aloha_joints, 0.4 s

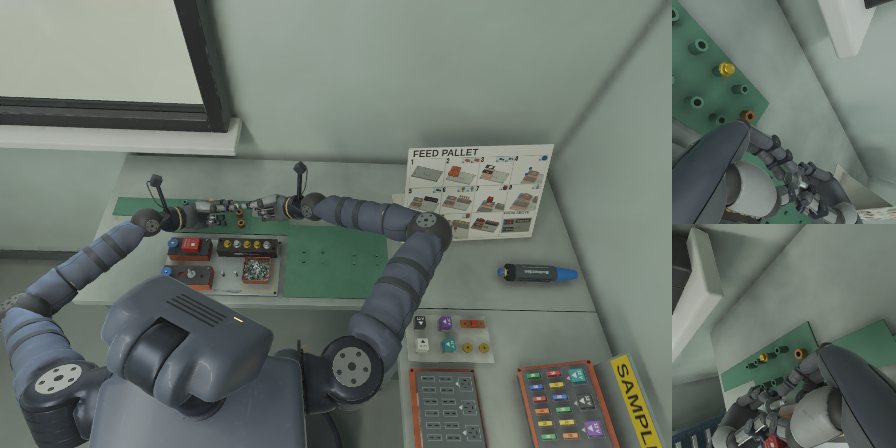R joints 91 41 -114 97 113 -10 101, 591 -19 142, 2 99 -11, 66 -9 -74, 10, tips 15 29 124, 15 65 125, 7 43 74, -10 40 66, -22 39 60. L joints 55 42 -67 95 92 -32 101, 591 18 140, 0 -100 0, -66 0 75, 8, tips 15 -36 125, 24 -59 125, 6 -59 126, -10 -43 56, -22 -42 51. Torso joints 680. Camera -82 -153 1062, 54 -10 -84, -11 -99 5
[0.968, 0.724, -1.167, 1.653, 1.606, -0.552, 1.766, 0.08, 0.015, -0.036, 0.125, 0.024, -0.059, 0.125, 0.006, -0.059, 0.126, -0.010, -0.043, 0.056, -0.022, -0.042, 0.051, 1.596, 0.719, -1.988, 1.690, 1.977, -0.182, 1.771, 0.11, 0.015, 0.029, 0.124, 0.015, 0.065, 0.125, 0.007, 0.043, 0.074, -0.010, 0.040, 0.066, -0.022, 0.039, 0.060, 0.680]

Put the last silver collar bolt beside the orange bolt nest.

[0.968, 0.724, -1.167, 1.653, 1.605, -0.552, 1.767, 0.00, 0.015, -0.047, 0.121, 0.023, -0.053, 0.123, 0.006, -0.051, 0.122, -0.011, -0.042, 0.057, -0.021, -0.042, 0.051, 1.596, 0.719, -1.988, 1.690, 1.976, -0.183, 1.770, 0.01, 0.015, 0.036, 0.124, 0.016, 0.059, 0.125, 0.006, 0.044, 0.073, -0.010, 0.041, 0.066, -0.021, 0.039, 0.060, 0.680]
